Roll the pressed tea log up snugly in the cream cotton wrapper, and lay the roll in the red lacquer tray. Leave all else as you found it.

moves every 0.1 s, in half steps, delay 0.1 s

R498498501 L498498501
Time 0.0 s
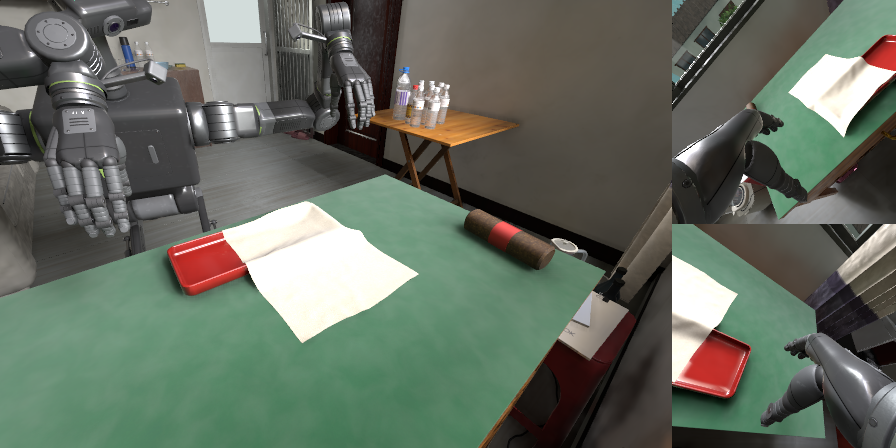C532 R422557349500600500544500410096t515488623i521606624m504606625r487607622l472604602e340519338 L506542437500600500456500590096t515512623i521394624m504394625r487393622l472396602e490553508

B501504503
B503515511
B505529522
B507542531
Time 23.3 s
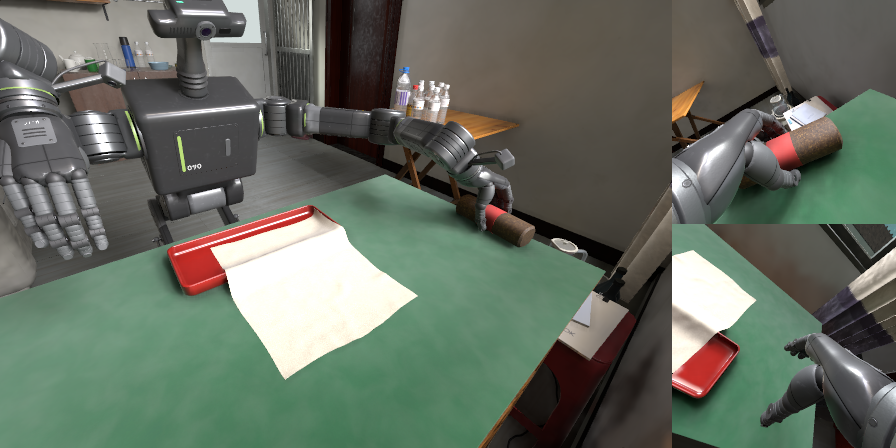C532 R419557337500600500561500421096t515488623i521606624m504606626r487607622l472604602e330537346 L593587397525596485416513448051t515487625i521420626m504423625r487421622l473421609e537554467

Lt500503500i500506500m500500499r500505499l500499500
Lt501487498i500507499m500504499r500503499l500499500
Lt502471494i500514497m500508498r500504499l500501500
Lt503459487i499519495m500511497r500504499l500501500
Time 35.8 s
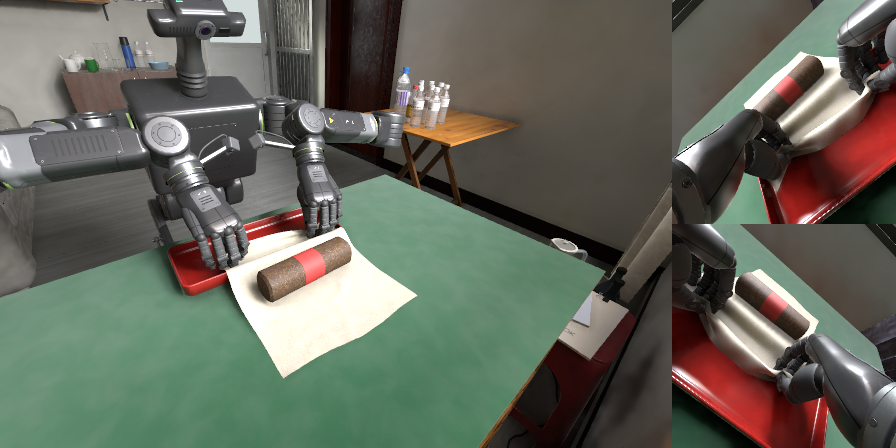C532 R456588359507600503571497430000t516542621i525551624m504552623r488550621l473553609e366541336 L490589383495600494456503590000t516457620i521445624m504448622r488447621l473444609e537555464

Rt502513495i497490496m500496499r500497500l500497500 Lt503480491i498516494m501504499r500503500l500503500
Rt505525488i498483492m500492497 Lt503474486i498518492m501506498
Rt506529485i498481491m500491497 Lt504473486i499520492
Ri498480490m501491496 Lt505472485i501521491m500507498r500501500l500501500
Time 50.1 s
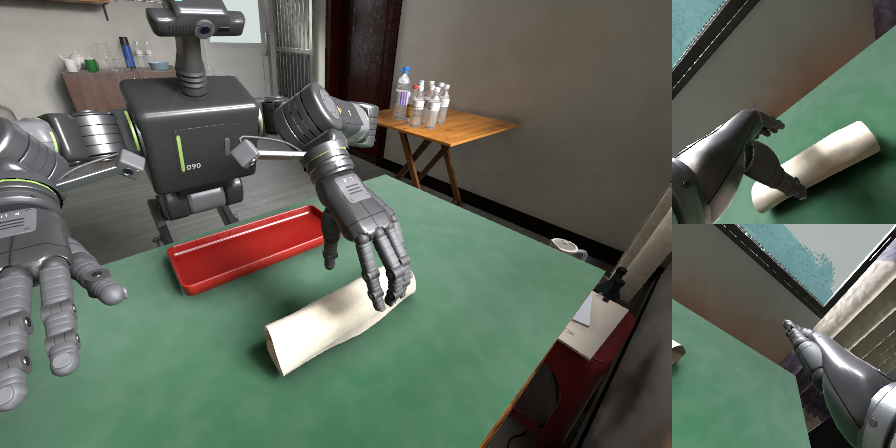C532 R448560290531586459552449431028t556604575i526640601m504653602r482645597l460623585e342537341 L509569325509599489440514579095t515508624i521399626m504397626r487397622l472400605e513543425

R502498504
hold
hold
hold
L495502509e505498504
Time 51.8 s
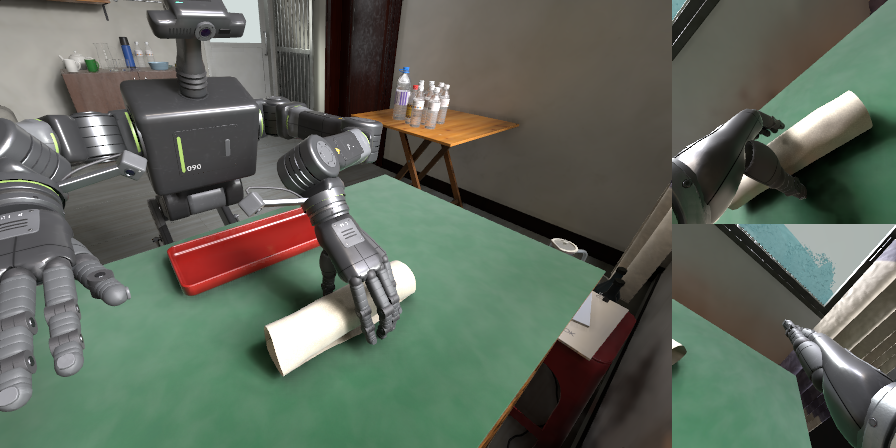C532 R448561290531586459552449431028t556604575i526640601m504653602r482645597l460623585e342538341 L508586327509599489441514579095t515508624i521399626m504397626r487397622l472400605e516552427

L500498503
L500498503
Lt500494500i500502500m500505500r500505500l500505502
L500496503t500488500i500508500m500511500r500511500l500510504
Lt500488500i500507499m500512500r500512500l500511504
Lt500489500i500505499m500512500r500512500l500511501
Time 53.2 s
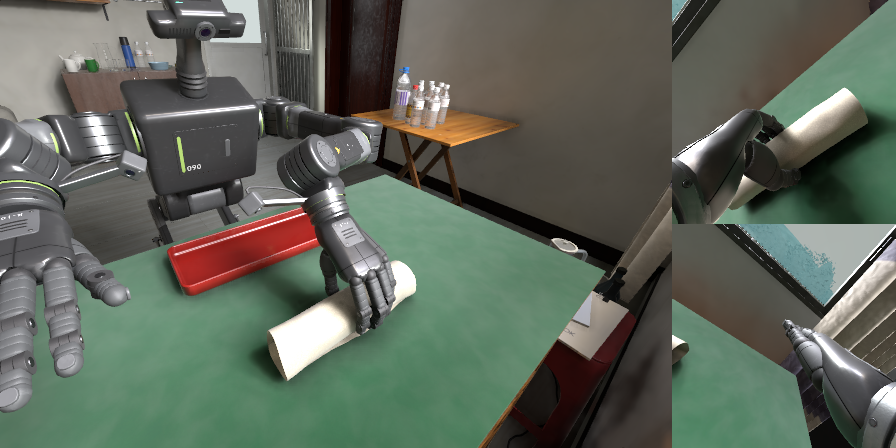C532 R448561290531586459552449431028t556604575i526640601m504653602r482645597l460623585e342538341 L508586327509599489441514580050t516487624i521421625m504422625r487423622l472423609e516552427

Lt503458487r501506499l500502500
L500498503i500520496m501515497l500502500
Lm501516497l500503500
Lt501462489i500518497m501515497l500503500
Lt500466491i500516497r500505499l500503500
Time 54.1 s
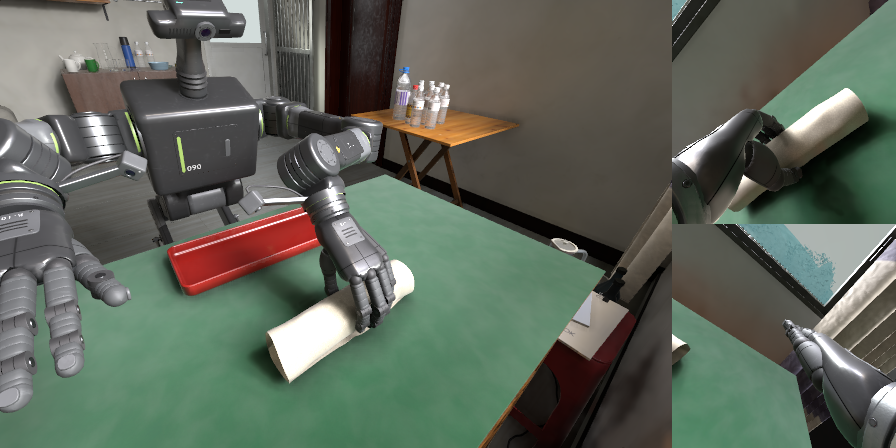C532 R448561290531586459552449431028t556604575i526640601m504653602r482645597l460623585e342538341 L508586327508599490441513580049t518486625i521423625m504422626r487423622l472426609e516551427

L499438502t498478496i500509499e491468495
L492432509i500508499m500509498
L483438520t498476496i500509499m500510498
L466456539t499473495i500511499
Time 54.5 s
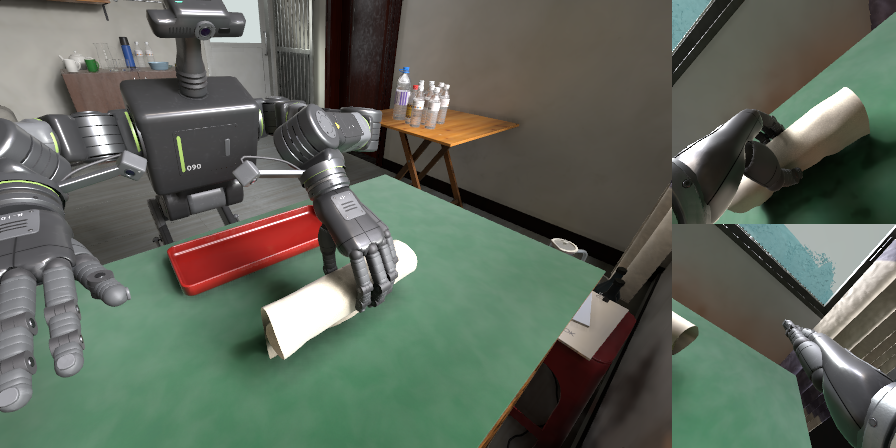C532 R448561290531586459552449431028t556604575i526640601m504653602r482645597l460623585e342538341 L507575327509599489441514579049t518487625i521423625m503423626r487424621l472427609e515546427

L449476559t499470494i500512498m501511497r501503500
L435488571e518494521
L427492577e515492519
L425494580t499471494e511494512
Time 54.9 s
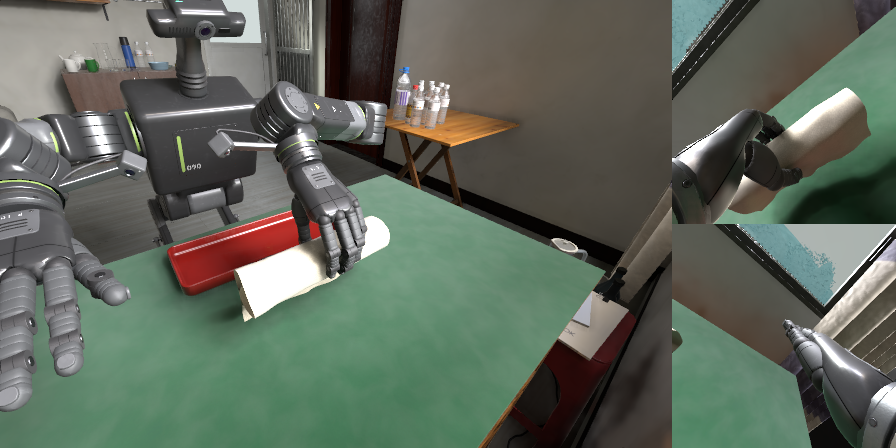C532 R448561290531586459552449431028t556604575i526640601m504653602r482645597l460623585e342538341 L496571339509599489441514579049t518487625i521424625m504423626r488424622l472427609e518543430

L426496579502502501500e506496508
L430500577e502494504
L434504572
L445518563
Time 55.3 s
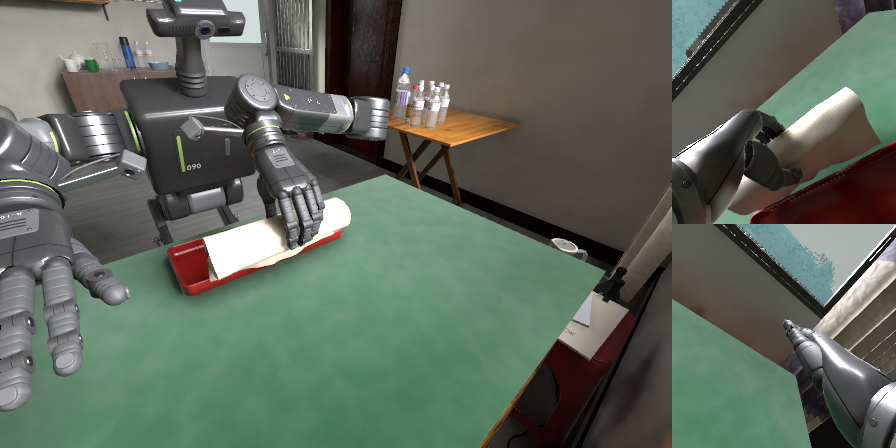C532 R448560290531586459552449431028t556604575i526640601m504653602r482645597l460623585e342538341 L480571355509599488442514580049t518488625i521424625m504424626r488424622l472427609e520541433

L458532551
L469540542
L476540537
L477532536e501506498
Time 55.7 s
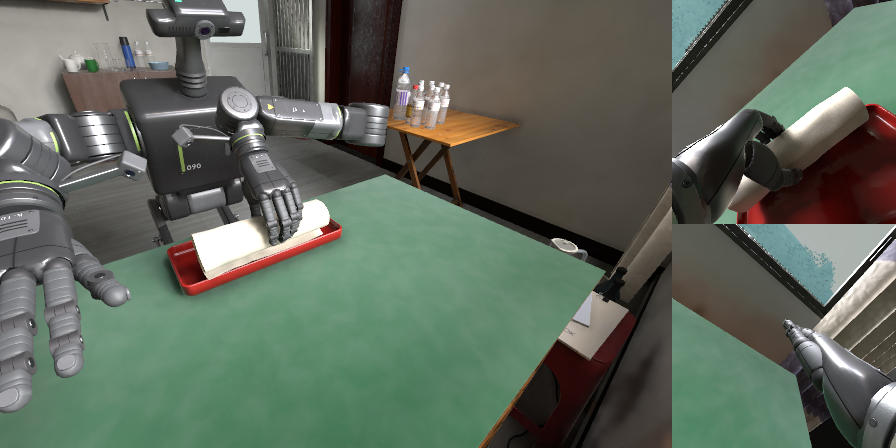C532 R448561290531586459552449431028t556604575i526640601m504653602r482645597l460623585e342538341 L472578364508599489442514580049t519488625i521424625m504424626r488425622l472427609e520544432

L479524533e497486500
L482516527e499478502
L485510524e499480502
L489506519e497484500
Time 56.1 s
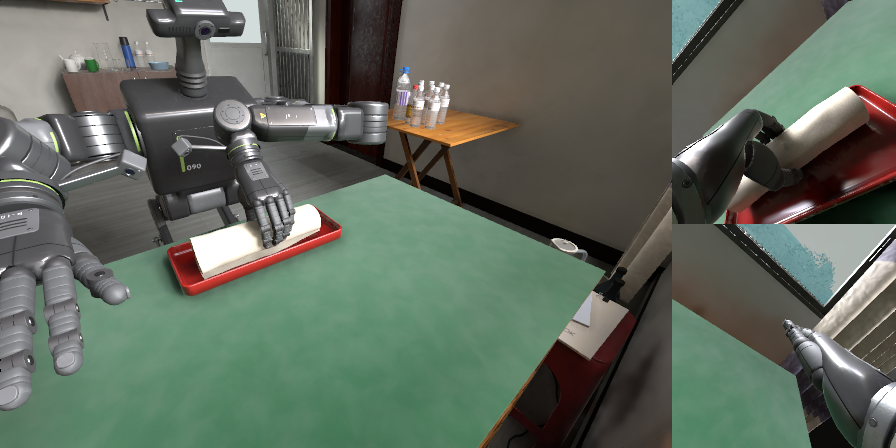C532 R448560290531586459552449431028t556604575i526640601m504653602r482645597l460623585e342538341 L468583370508599489442514580049t519488625i521424625m504424626r488425622l472427609e520543432

L494502513e499482502
L496498507e499486502
Le497492500
hold
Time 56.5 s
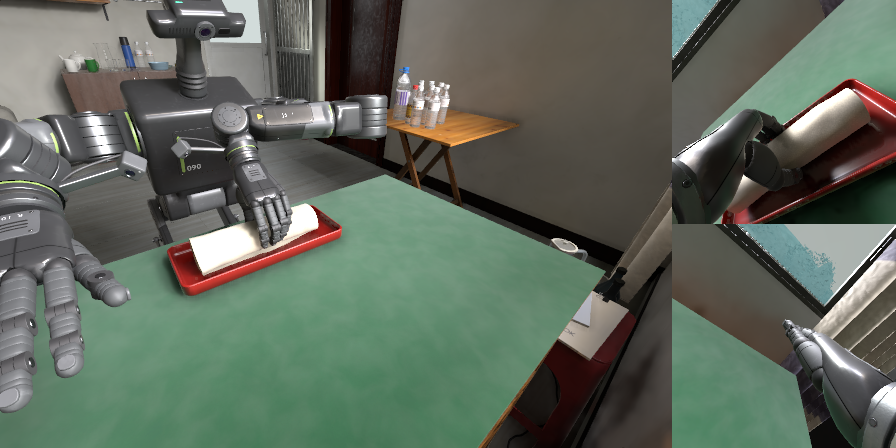C532 R448561290531586459552449431028t556604575i526640601m504653602r482645597l460623585e342538341 L466585372508599489442514580049t519487625i521424625m504424626r488425622l472427609e519540432

Li500511499
Lt498472495
hold
L500496503
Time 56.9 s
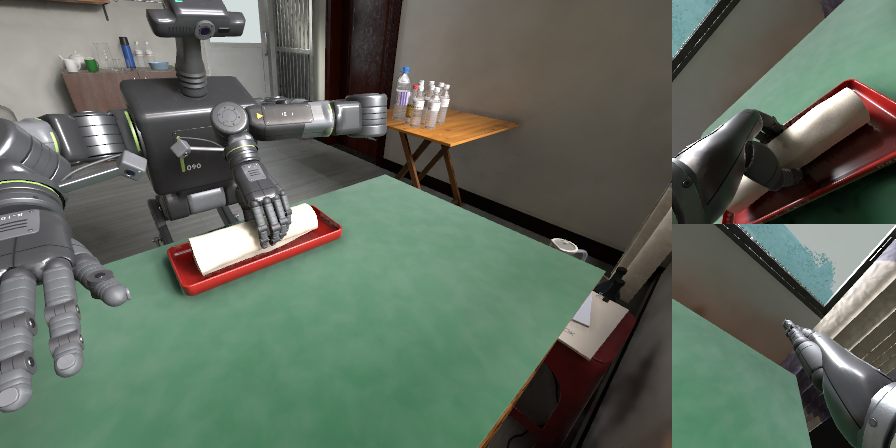C532 R448561290531586459552449431028t556604575i526640601m504653602r482645597l460623585e342538341 L466585372508599489442514580049t519488625i521424625m504424626r488425622l472427609e519539432

L500498503t498473495i500510498m500510498l500501500
Lt498481497i500504499m500504499r500498500l500497501
Lt497497500i500493500m500493500r500490500l500488501
Lt497509500i500486500m501486499r500485500l500482499
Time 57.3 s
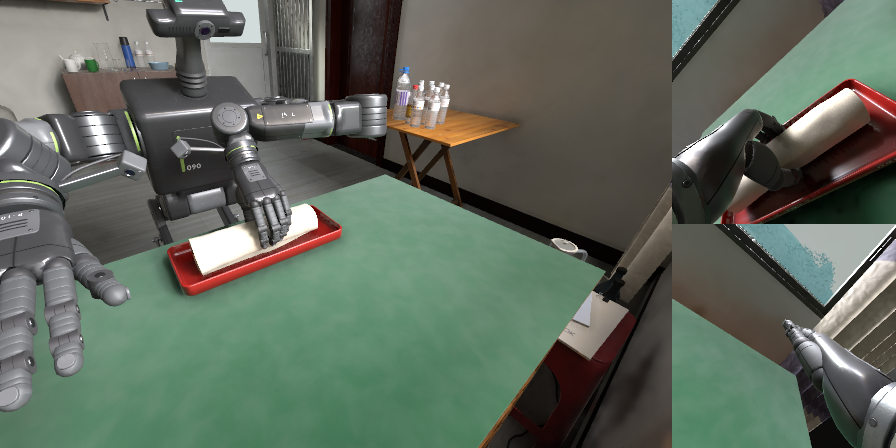C532 R448561290531586459552449431028t556604575i526640601m504653602r482645597l460623585e342538341 L466585372508599489442514580049t518487625i521423625m503423626r488423622l472424610e519539432

Lt498513500i500487500m501487499r500487500l501487498
hold
Lt500504500l500497499
hold
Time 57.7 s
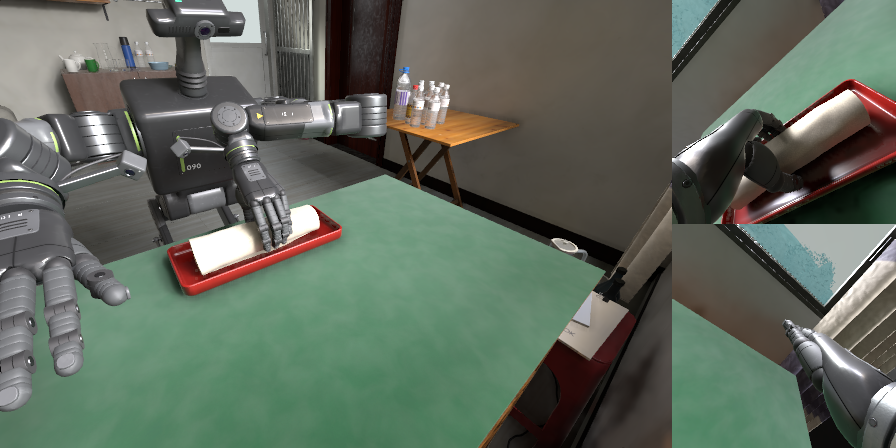C532 R448561290531586459552449431028t556604575i526640601m504653602r482645597l460623585e342538341 L466585372508599489442514580074t515498625i521409625m504409625r488408622l473409608e519539432

hold
L500494503
L499490504
L499478504
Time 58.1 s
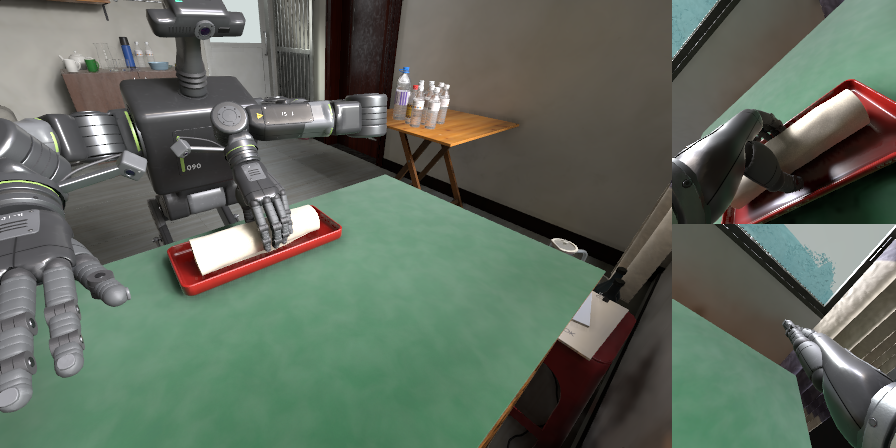C532 R448561290531586459552449431028t556604575i526640601m504653602r482645597l460623585e342538341 L466584372508599489442514580075t515498625i521408625m504408625r488408622l472407608e519539432

L498464506
L498448506e496464507
L499438507e492440515
L509432511e500438527
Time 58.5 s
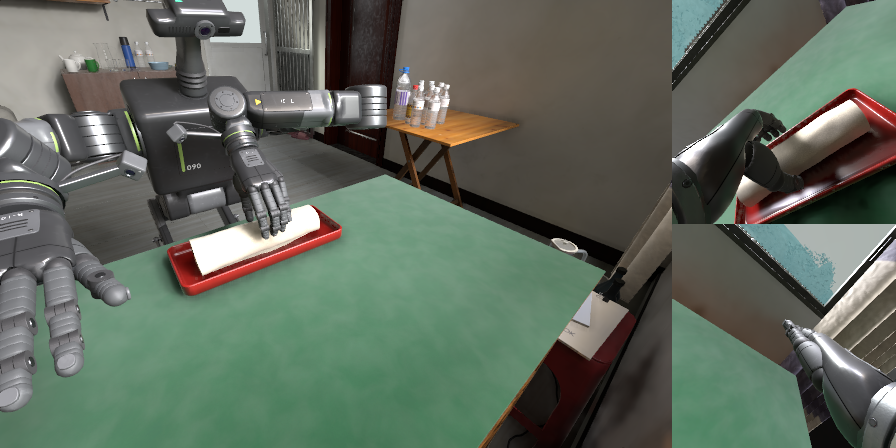C532 R448561290531586459552449431028t556604575i526640601m504653602r482645597l460623585e342538341 L466576373508599489442514580075t515498625i521408625m504408625r488408622l472407608e518535433

L523432520
L546440532
L565452544
L579460553
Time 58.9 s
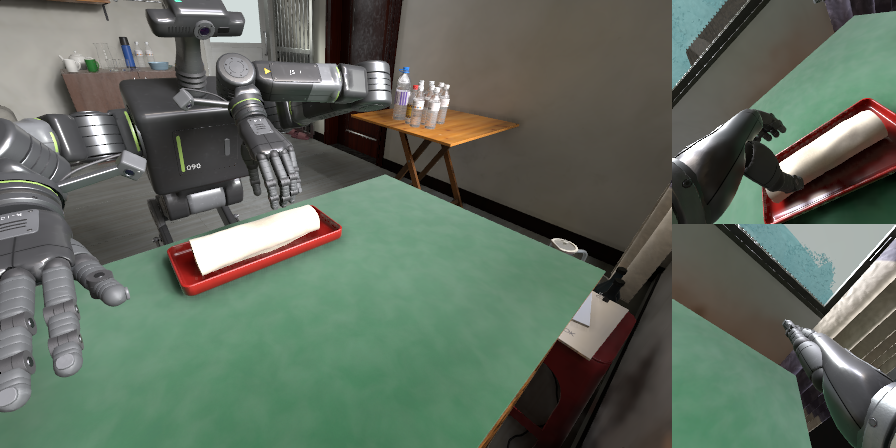C532 R448561290531586459552449431028t556604575i526640601m504653602r482645597l460623585e342538341 L472564377508599489442514580075t515498625i521408625m504408625r488408622l472407608e521525441

L582462558
R500496503 L583462560e543506599
L585462558e539510604
L585462558e532516603
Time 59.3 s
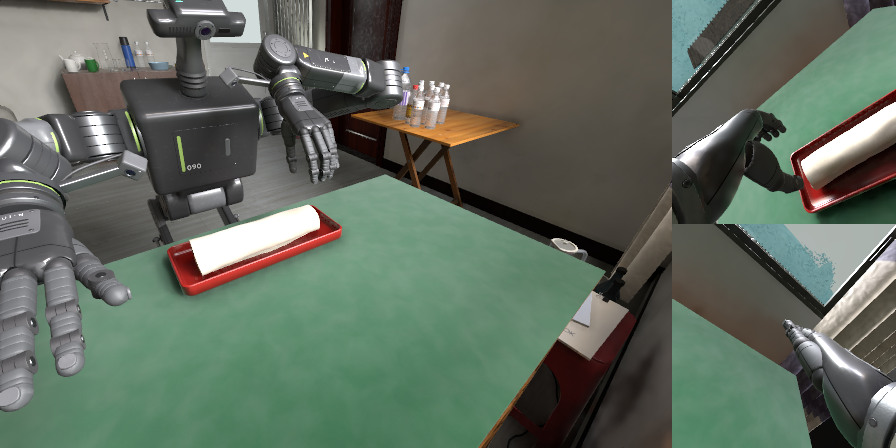C532 R448561290531586459552449431028t556604575i526640601m504653602r482645597l460623585e342538341 L489556389508599489442514580075t515498625i521408625m504408625r488408622l472407608e531527460

L585462558e524520600
L583464557
L574468552
L555474537
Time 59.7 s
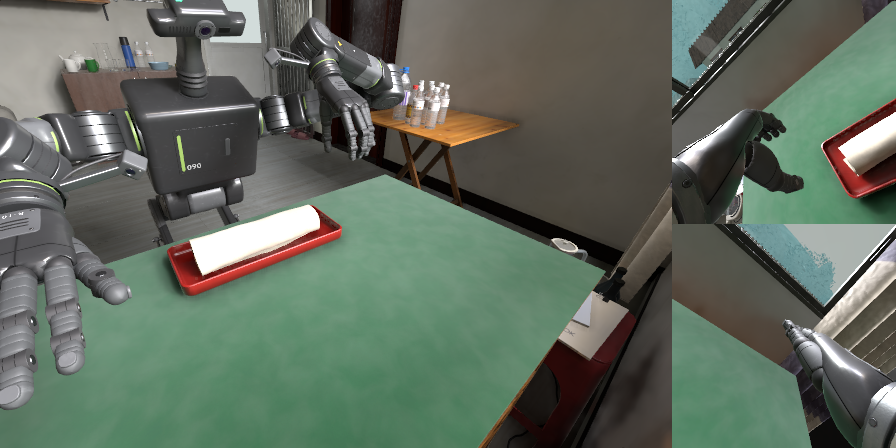C532 R448561290531586459552449431028t556604575i526640601m504653602r482645597l460623585e342538341 L506549401508599489442514580075t515498625i521408625m504408625r488408622l472407608e536530482

L536482526
L518490513
hold
hold
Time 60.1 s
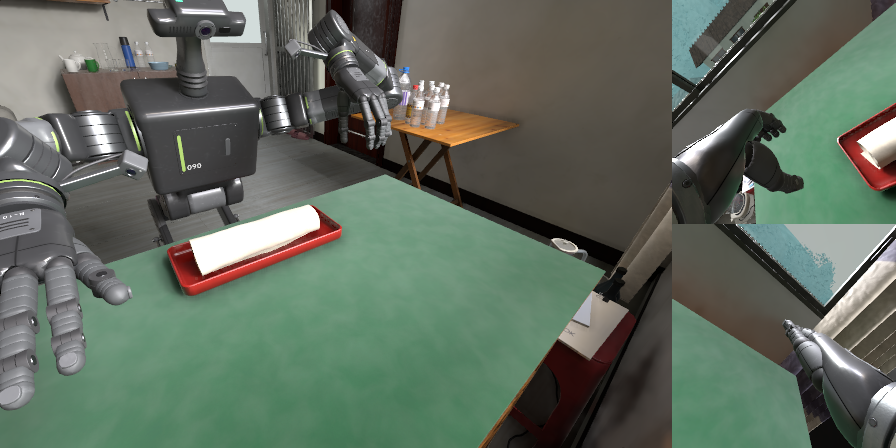C532 R448561290531586459552449431028t556604575i526640601m504653602r482645597l460623585e342538341 L513546406508599489442514580075t515498625i521408625m504408625r488408622l472407608e537533491

hold
hold
hold
L497498500
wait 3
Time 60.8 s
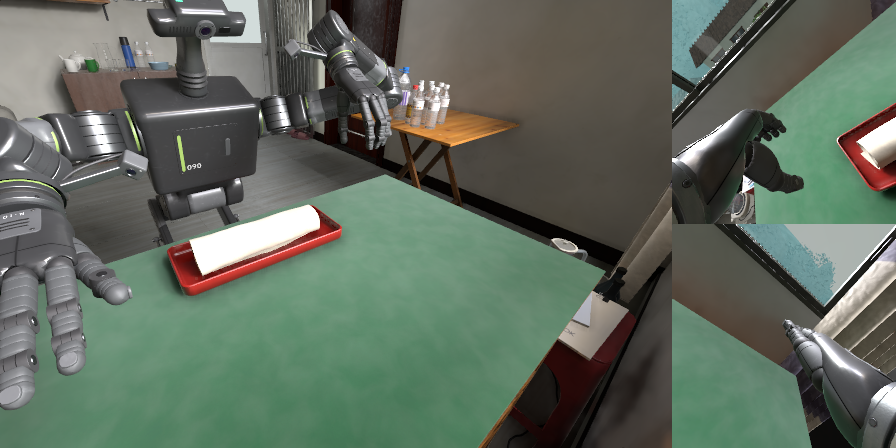C532 R448561290531586459552449431028t556604575i526640601m504653602r482645597l460623585e342538341 L513546406508599489442514580075t515498625i521408625m504408625r488408622l472407608e537533491

hold
hold
hold
hold
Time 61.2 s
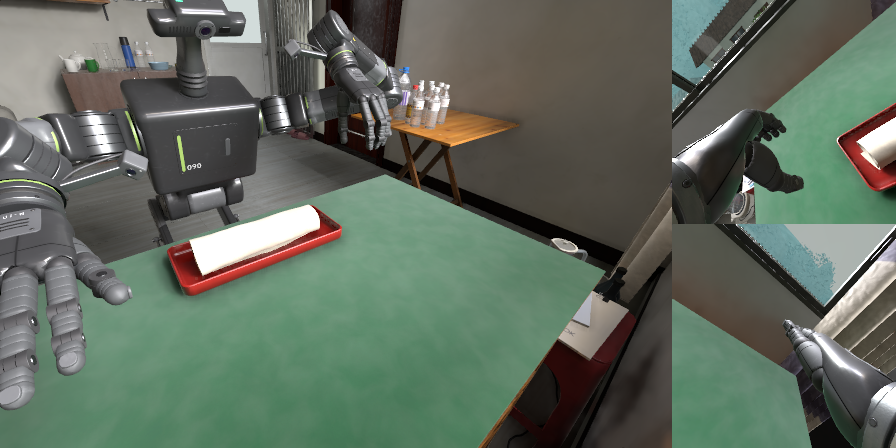C532 R448561290531586459552449431028t556604575i526640601m504653602r482645597l460623585e342538341 L513546406508599489442513580075t515498625i521408625m504408625r488408622l472407608e537533491

hold
hold
hold
hold
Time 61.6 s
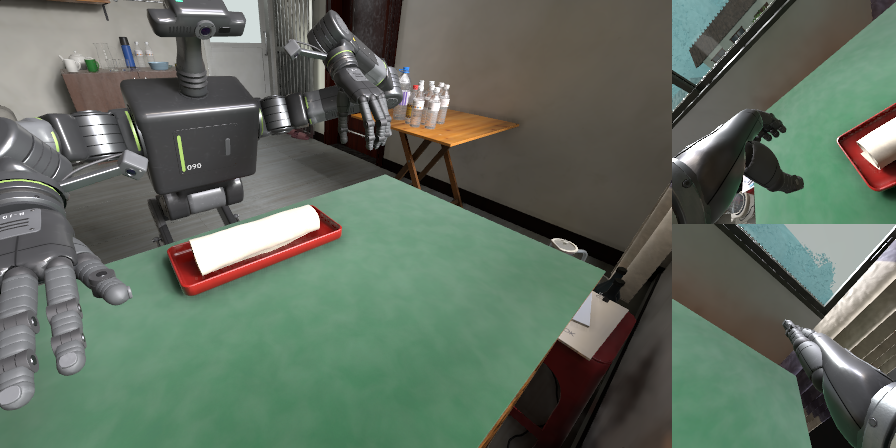C532 R448561290531586459552449431028t556604575i526640601m504653602r482645597l460623585e342538341 L513546406508599489442513580075t515498625i521408625m504408625r488408622l472407608e537533491

done
